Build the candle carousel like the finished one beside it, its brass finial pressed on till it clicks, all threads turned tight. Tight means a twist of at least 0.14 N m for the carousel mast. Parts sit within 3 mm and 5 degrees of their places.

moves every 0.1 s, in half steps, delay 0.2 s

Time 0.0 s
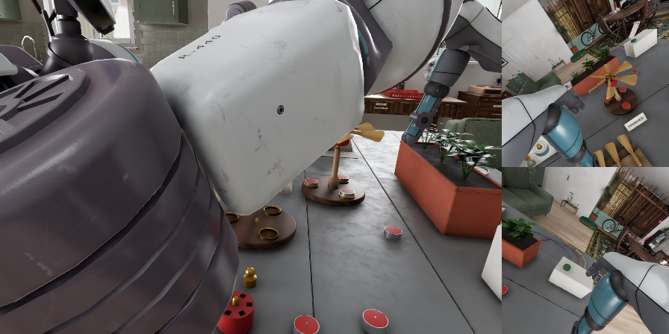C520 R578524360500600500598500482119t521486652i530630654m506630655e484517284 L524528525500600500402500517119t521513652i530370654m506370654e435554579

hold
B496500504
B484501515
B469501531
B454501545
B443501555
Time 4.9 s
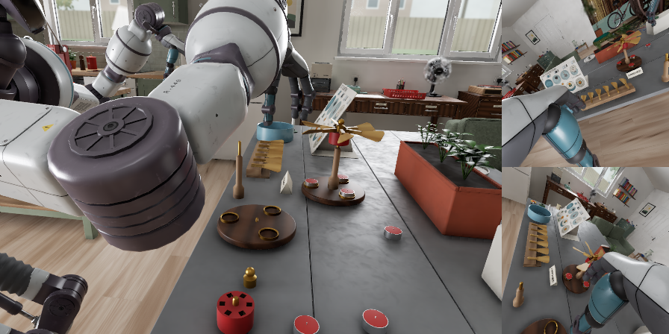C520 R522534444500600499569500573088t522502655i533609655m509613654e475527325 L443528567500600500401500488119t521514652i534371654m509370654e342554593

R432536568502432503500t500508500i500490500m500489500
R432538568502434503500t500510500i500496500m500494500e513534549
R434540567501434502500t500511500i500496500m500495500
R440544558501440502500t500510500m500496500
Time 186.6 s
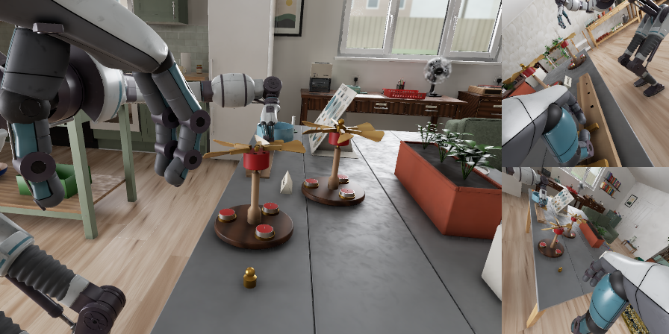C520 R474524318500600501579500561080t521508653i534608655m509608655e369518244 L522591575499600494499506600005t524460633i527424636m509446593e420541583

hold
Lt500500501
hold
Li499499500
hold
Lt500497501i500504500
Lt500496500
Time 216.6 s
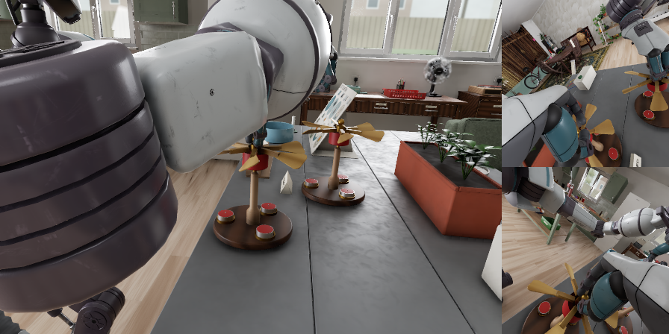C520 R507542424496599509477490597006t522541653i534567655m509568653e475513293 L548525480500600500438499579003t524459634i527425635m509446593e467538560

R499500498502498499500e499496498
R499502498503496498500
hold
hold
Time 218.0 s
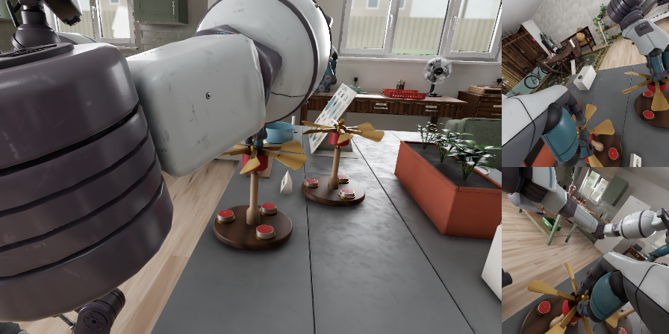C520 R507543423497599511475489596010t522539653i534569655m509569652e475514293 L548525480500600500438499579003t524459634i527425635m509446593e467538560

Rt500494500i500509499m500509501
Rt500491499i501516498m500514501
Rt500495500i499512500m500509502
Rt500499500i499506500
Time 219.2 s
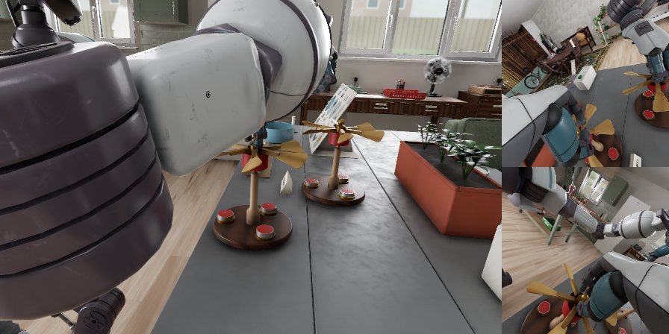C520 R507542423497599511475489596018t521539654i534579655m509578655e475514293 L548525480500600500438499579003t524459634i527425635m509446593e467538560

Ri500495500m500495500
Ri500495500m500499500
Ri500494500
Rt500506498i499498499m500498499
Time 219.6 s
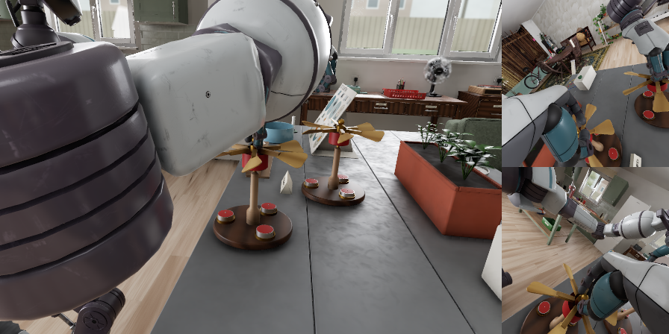C520 R507542423497599511475489596011t521540654i534572655m509572655e475514293 L548525480500600500438499579003t524459634i527425635m509446593e467538560

Rt501512497i499497498m500494498
Rt501516496i498496498m499492497
Rt501514496i499494498
hold
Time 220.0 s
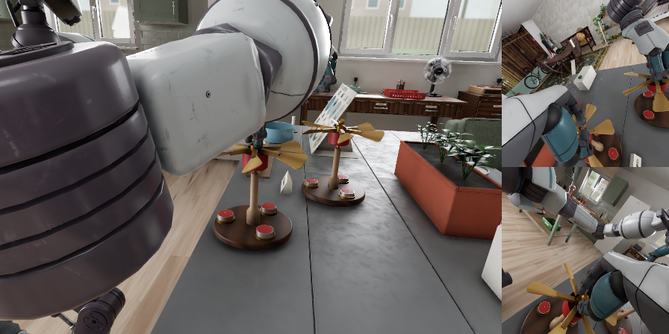C520 R507542423497599511475489596009t521540654i534570655m509571655e475514293 L548525480500600500438499579003t524459634i527425635m509446593e467538560

hold
R500502500t501513496
hold
Rt501515495i498493497m500491496
Rt502516495
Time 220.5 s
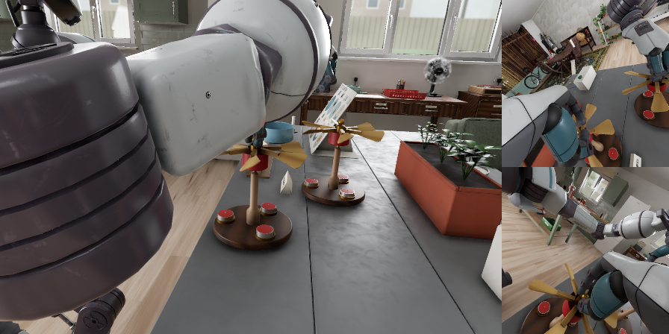C520 R507542423497599511475488596007t521543653i534570655m508571655e475514293 L548525480500600500438499579003t524459634i527425635m509446593e467538560

hold
Rt502517495m499490496
Rt502518494i498492497
Rt501511497i499495498m500494497
Rt500502500i500499500m500499500
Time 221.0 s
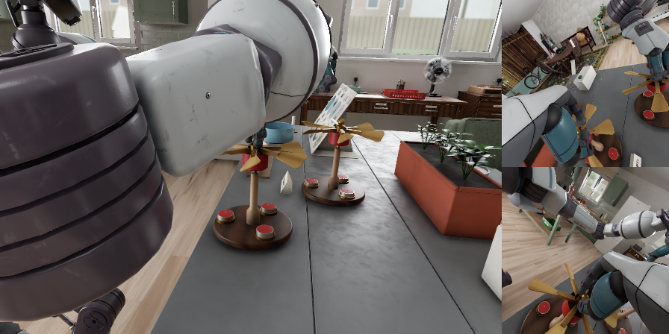C520 R507542423497599511475488596007t521543653i534569654m509571655e475514293 L548525480500600500438499579003t524459634i527425635m509446593e467538560

Rt500499500i500501500m500501500
R500500500m500501500
Rt500499500i500501500m500501500
Ri500501500m500502500
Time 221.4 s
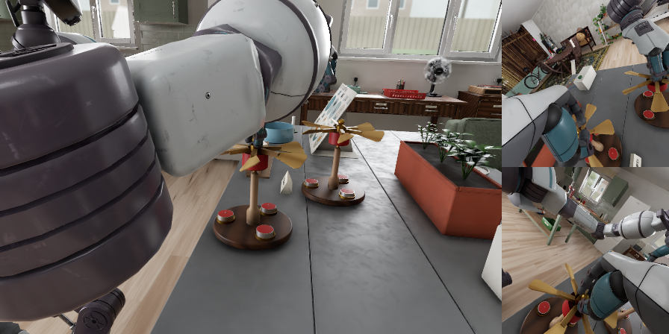C520 R507542423497599511475488596009t521541654i534570655m509571655e475514293 L548525480500600500438499579003t524459634i527425635m509446593e467538560

Rt500496500i500504500m500505500
Rt500492499i500511499m500510499
Rt500491500i500512500m500510500
Rt500495500i500508500
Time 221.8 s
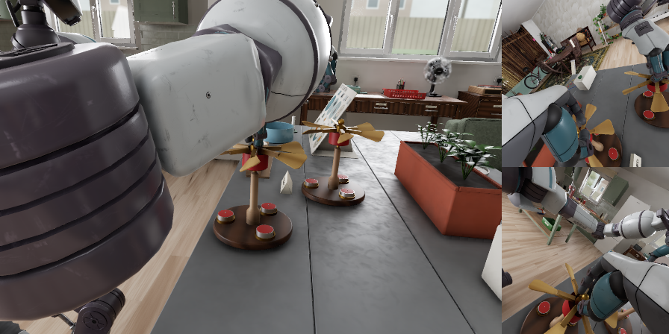C520 R507542423497599511475489596013t521540654i534572655m509574655e475514293 L548525480500600500438499579003t524459634i527425635m509446593e467538560

R500498500t500501500i500501500m500501500
R500480500t500499500i500502500m500502500
R497458499t500495500i500506500m500505500
R482438488t500491500i500510500m500509500e491466494
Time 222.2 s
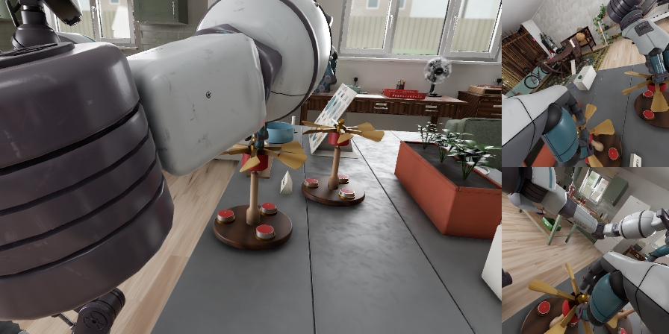C520 R507542423496599511475489596029t521533653i534582654m509583655e475514293 L548525480500600500438499579003t524459634i527425635m509446593e467538560

R464432474t500489500i500511500m500511500e479462478
R437434450t500489500i500510500m500511500e457472449
R414448430e440480434
R402456418e427484424
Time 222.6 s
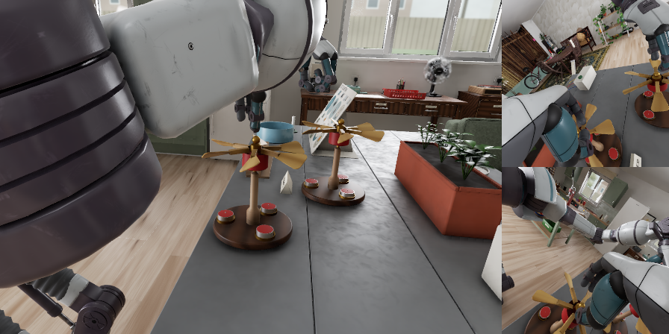C520 R504532421497599511475489596045t521525653i534591654m509591655e473508291 L548525480500600500438499579003t524459634i527425635m509446593e467538560

R403456420e422484424
R431472445
R469488475
R496498498
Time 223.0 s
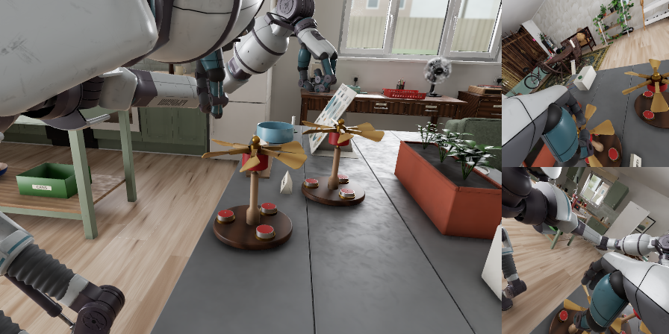C520 R486521406498599511475489596059t521518653i534597654m509598655e459504276 L548525480500600500438500579003t524459634i527425635m509446593e467538560

hold
hold
hold
hold
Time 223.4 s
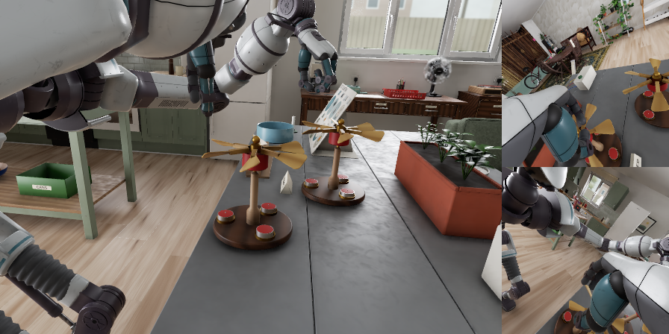C520 R482520403497599511475489596059t521518653i534598654m509598655e456504273 L548525480499600500438499579003t524459634i527425635m509446593e467538560

hold
hold
hold
hold
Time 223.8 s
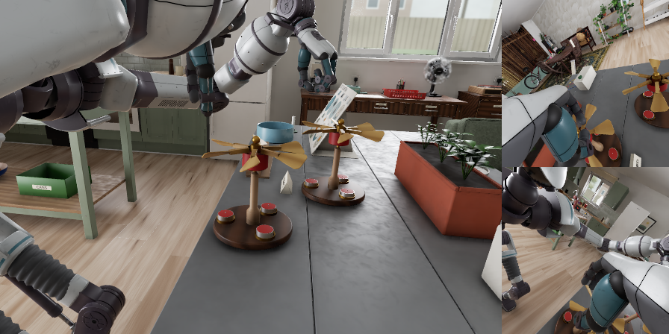C520 R482520403497599511475489596059t521518653i534598654m509598655e456504274 L548525480500600500438499579003t524459634i527425635m509446593e467538560

hold
hold
hold
hold
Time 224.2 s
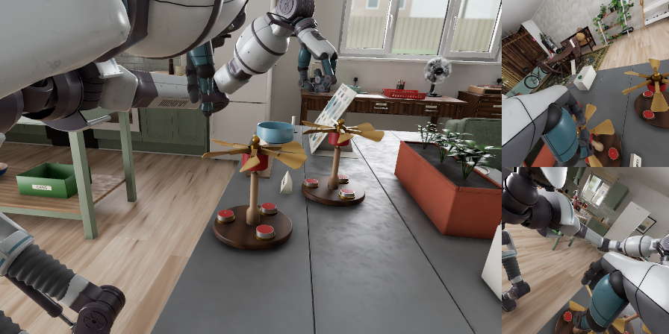C520 R481520403497599511475489596059t521518653i534598654m509598655e456504274 L548525480500600500438499579003t524459634i527425635m509446593e467538560

hold
hold
hold
hold
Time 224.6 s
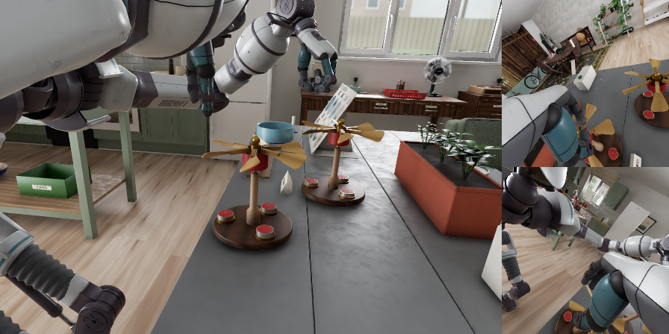C520 R482520403497599511475489596059t521518653i534598654m509598655e456504274 L548525480500600500438499579003t524459634i527425635m509446593e467538560

done
